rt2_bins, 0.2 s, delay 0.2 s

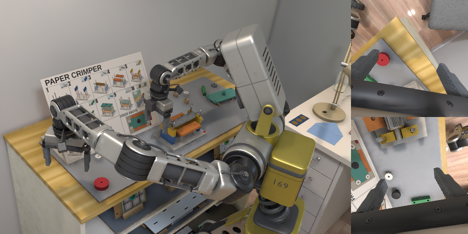R 435 -62 137, 0 0 -100, -94 35 0, 88. L 539 324 170, 0 0 -100, 94 34 0, 110. Base. Camera -97 1053 1016, 31 -77 -56, -89 -44 10

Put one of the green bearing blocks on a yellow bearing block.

0 139 160 117 129 128 126 50 128 128 128 128 128 128 0 128 128 128
